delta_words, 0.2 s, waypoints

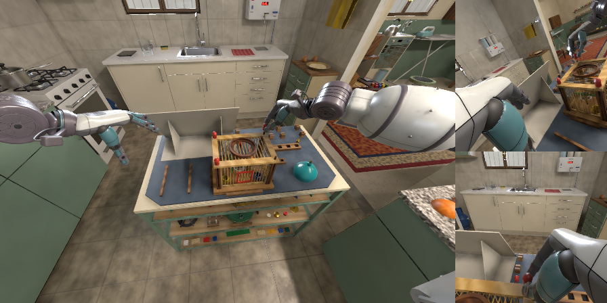R 170 388 532, -51 86 4, 5 -2 100, 3, tips 22 40 153, 24 73 155, 9 55 81. L -297 349 377, 25 96 15, -46 25 -85, 119, tips 21 14 152, 30 -129 154, 5 -130 155. Base. Head -14 46. Camera 628, 0 72 70, 100 0 0

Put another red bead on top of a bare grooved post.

R down 2 near 2 tipaway 2 tipleft 1 close 3t501505499i501494498m500500500 L up 1 near 1 tipaway 0t500499501i500501500m500500500 B501500500 E501500
